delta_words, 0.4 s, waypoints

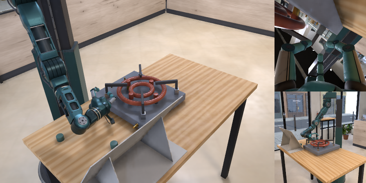R -208 701 992, -6 11 99, -100 4 -7, 46, tips 0 -36 152, 25 14 152, -25 14 152. Base. Camera 809, -3 57 82, 100 5 0

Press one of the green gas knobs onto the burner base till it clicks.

R left 50 down 10 near 67 tipnear 25 cw 3 tipright 1 open 2t500503500i503502501m497502501 B500500500
